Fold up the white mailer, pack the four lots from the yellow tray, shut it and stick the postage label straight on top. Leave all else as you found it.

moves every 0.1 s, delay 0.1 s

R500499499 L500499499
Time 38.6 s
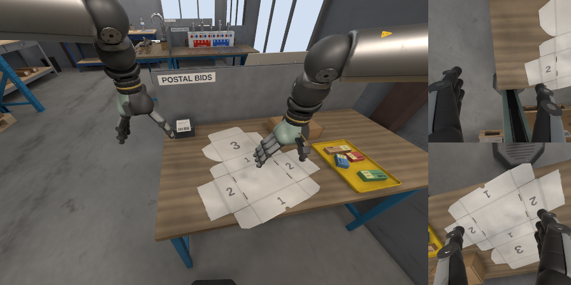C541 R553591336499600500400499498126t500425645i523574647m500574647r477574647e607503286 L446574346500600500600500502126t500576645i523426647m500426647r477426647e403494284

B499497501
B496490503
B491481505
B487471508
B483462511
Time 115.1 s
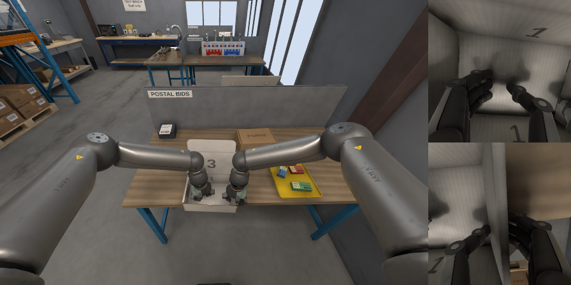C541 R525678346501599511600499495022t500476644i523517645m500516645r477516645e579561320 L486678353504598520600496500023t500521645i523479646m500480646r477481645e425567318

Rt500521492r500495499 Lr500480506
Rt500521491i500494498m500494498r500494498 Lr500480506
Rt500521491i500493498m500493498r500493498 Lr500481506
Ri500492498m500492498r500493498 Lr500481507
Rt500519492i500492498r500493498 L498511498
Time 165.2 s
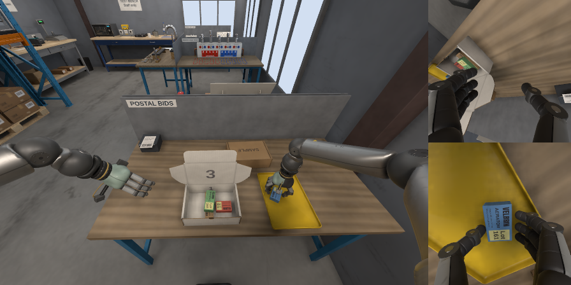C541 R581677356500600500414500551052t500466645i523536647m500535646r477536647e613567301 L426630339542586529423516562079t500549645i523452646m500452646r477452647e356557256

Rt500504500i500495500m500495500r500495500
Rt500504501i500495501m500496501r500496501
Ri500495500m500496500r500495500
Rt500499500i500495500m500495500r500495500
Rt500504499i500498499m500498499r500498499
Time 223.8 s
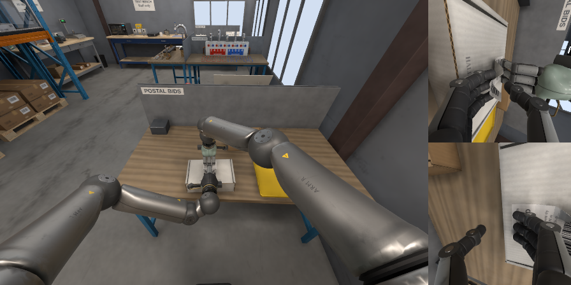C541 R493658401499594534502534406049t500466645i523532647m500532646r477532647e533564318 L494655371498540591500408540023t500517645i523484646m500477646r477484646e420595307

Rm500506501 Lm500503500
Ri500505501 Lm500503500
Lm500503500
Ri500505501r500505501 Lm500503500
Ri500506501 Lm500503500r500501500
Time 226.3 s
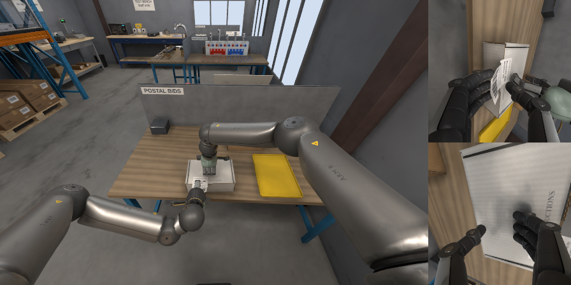C541 R494658383499594535501535406049t500466645i523532647m500532647r477532647e550558322 L482655345499563578499422563024t500520645i523482647m500479647r477482647e402596299

R502505482i500508501
R502505488m500507501 Lm500501500
Rm500508501
hold
Rr500508501
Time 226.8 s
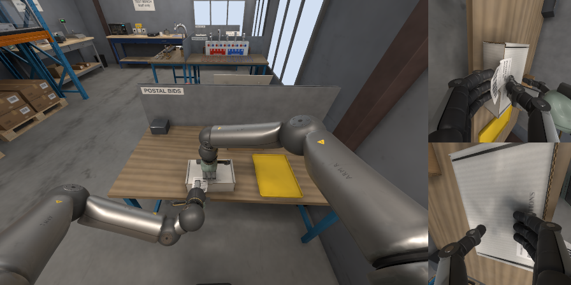C541 R494658377499594534501534406049t500466645i523532647m500532647r477533647e553557322 L482655345499563578499422563023t500520645i523482647m500479647r477482647e402596299

R501502496 Lt500497500i500503500m500502500r500502500
R501490496i500509500 Lt500494500i500506500m500505500r500505500
R502478497 Lm500502500
R503473500i500499500m500499500r500499500 Lt500494500i500506500m500499500r500505500
R505476501i500494499m500495499r500495499 Lt500494500i500506500r500505500
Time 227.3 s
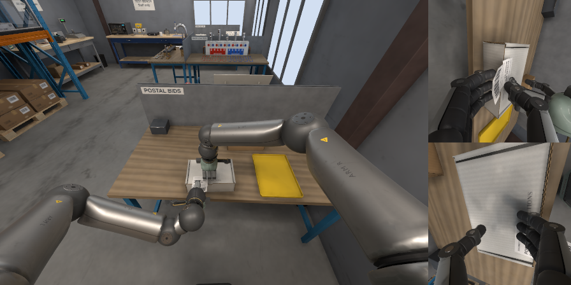C541 R494654376499594534502534406056t500466645i523540647m500539648r477539648e554555322 L482655345499563578499422563016t500516645i523486647m500483647r477485647e402596298

R511482503i500493500m500494499r500494499 Lt500494500i500506500r500505500
R517484506r500495499 Lt500494500i500506500r500505500
R523487509 Lt500494500i500506500r500505500
R529487513 Lr500505500
R535488515m500499500 Lt500498499i500501499m500501500r500501500
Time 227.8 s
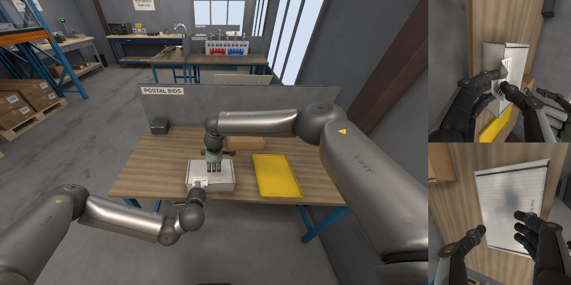C541 R501644380499594534501534406051t500466645i523534647m500534647r477534646e561549322 L482655345499563578499422563010t500508645i523493647m500480647r477491647e402596299

R540490517 Lt500496497i500502498m500503499r500501498
R543492518e525493496 Lt500494496i500503498m500504499r500502498
R540494517 Lt500494497m500504499
R525496510 Lt500495497i500503499m500503499r500502499
R508499502 Lt500497499
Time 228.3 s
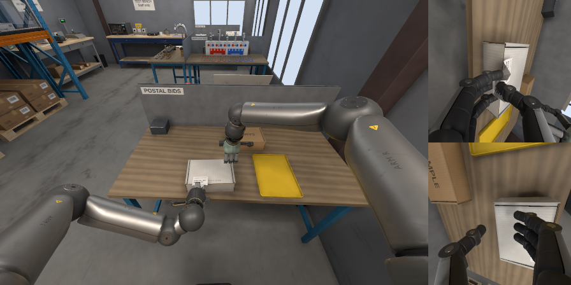C541 R522639389499594534501534406050t500466645i523533647m500533647r477533646e574545320 L482655345499563578499422563001t500502642i523497645m500483646r477495645e401596299

Lt500498499m500502500
Lr500501500
hold
hold
Lr500501500
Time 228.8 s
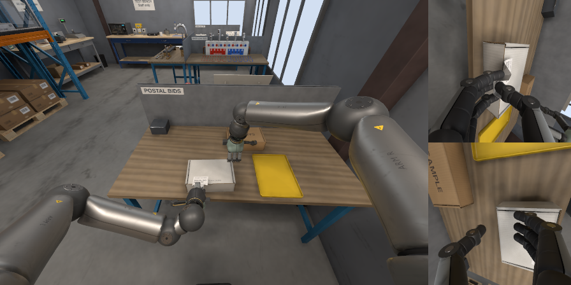C541 R524639390499594534501534406050t500466645i523533647m500533647r477533646e576545319 L482655345499563578499422563000t500501642i523499645m500484646r477496645e402596299

hold
L502497499503500500500
L502492501508500500500m500502499e527463533
R500499499 L502488504511500500500i500501500
L501487506511500501500
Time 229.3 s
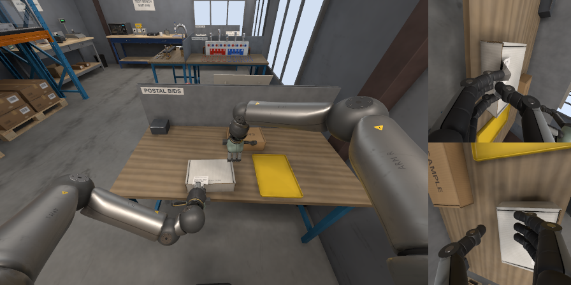C541 R524639390499594534502534406050t500466645i523533647m500533647r477533646e576545320 L482653346499559581499419559000t500501642i523499645m500485646r477496645e408587306

L501487505511499501500e535457521
L500488503510499500500t500498500e517467511
L499491502508499500500e502483502
L498495501e496495501
L499498500501500500500t500498499r500501500e495501500
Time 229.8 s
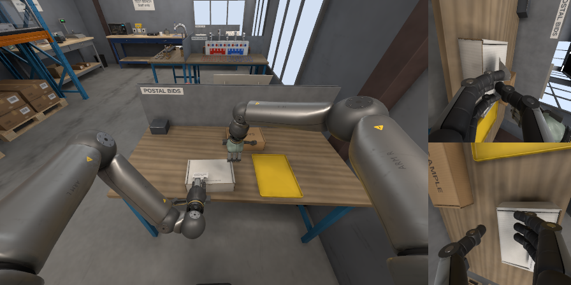C541 R523639390499594534501534406050t500466645i523533647m500533647r477533646e575545319 L482647349499542591500409542000t500500642i523500645m500484646r477496645e424564317

Lt500498499i500501500m500503499e495503499
hold
L500499498
Lr500501500
Lt500498499
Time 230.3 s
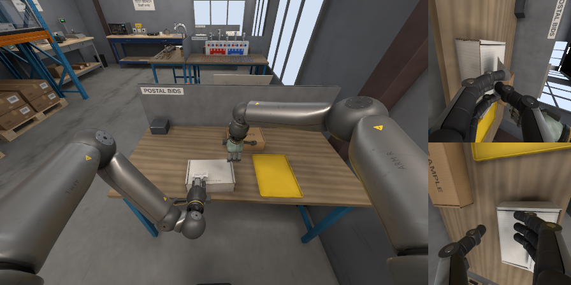C541 R523640390499594534501534406050t500466645i523533647m500533647r477533646e576545319 L482647350499541591500409541000t500500642i523500645m500484646r477497645e424564317

Rt500498500i500501500m500501500r500501500 L500499500
R500499500t500497500i500502500m500502500r500503500 L507499510e486514495
R500498501501500500500t500498500i500501500m500501500r500501500 L515500523m500504499e478527492
R500497501502500500500t500496500i500504500m500504500r500504500 L518501530e478533489
R500497501503500500500t500499500i500501500m500501500r500501500 L517500531e485532489
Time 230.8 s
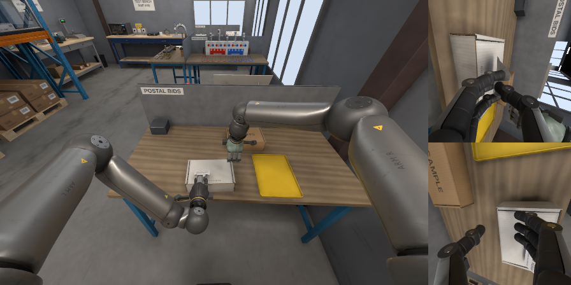C541 R523639390499594535501535406053t500464645i523534647m500534647r477535646e575545320 L485647355498541591500409541000t500500642i523500645m500484646r477498645e420569316

R500497501t500496500i500504500m500504500r500504500 L515500526
R500498501502500500500t500499500i500501500m500501500r500501500 L514501522
R500497501502500500500t500495500i500504500m500504500r500504500 L510502515
R500497501502500500500t500499500i500501500m500501500r500501500 L505505508
R500497501502500500500t500496500i500504500m500504500r500504500 L502508503
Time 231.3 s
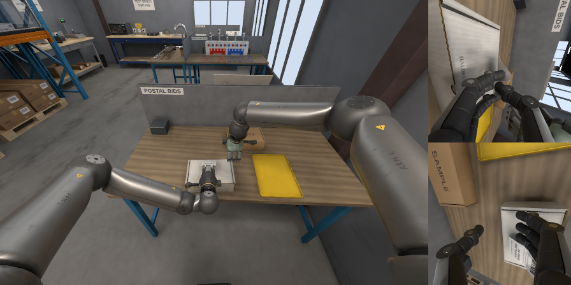C541 R523638391499592538502538408058t500461645i523537647m500537647r477537646e576545319 L493648368498541591500409541000t500500642i523500645m500485646r477498645e417581312

R500497501502500500500t500499500i500501500m500501500r500501500 L502511502
R500497501502500500500t500496500i500504500m500504500r500504500 L501513501
R500498501502500500500t500493500i500507500m500507500r500507500 L501513500
Rt500490500i500509500m500509500r500509500 L500509499
R500499499
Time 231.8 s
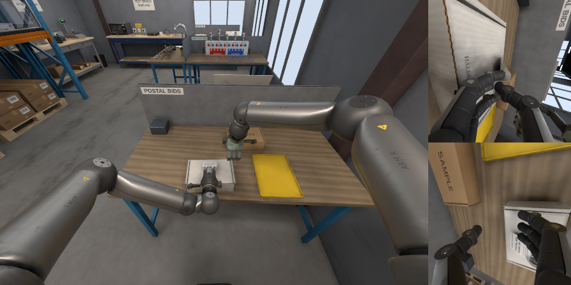C541 R523637393499591542502542409067t500457645i523542647m500542647r477542646e577544319 L494654370498541591500409541000t500500642i523500645m500485646r477498645e419584311

Rt500495500 L500500499
hold
R499499499
R491500505501500500500t500497500i500503500m500503500r500503500
R480502512502500500500t500499500i500500499m500501500r500500501
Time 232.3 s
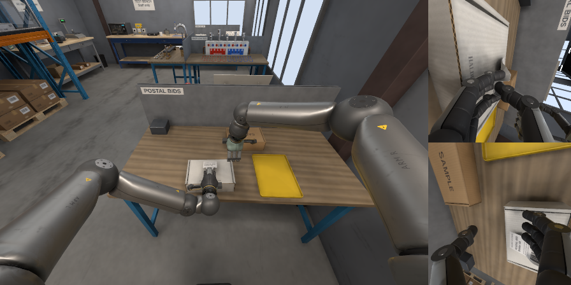C541 R523637393499591542502542409081t500450645i523548647m500548647r477548646e577544319 L494655370499541591500409541000t500500642i523500645m500485646r477498645e420585311

R474504515502500500500t500497500i500503500m500503500r500503500
R473505515502500500500t500499500i500501500m500501500r500500501
R476505513502500500500t500496500i500504500m500504500r500504500
R478505512503500500500t500499500i500501500m500501500r500501500
R480506510t500496500i500503500m500503500r500503500
